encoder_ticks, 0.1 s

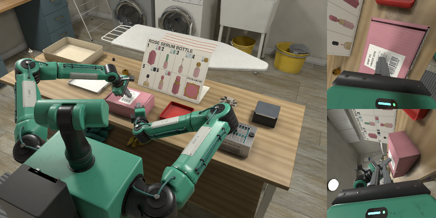R joints 100 13 -118 116 -9 -67 28, 590 118 147, 82 56 -9, -7 -5 -100, 10. L joints 113 45 -122 95 95 -48 -37, 708 248 94, 41 -20 -89, -91 -12 -39, 0. Torso joints 517. Base. Camera -327 -458 1045, 69 33 -65, 43 -90 -1
3190,2200,702,3372,1947,1284,2363,10,3333,2556,655,3128,3124,1507,1629,0,517,0,0,2048

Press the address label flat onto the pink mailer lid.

3191,2199,703,3372,1948,1283,2363,10,3336,2558,658,3129,3129,1499,1626,0,517,0,0,2048
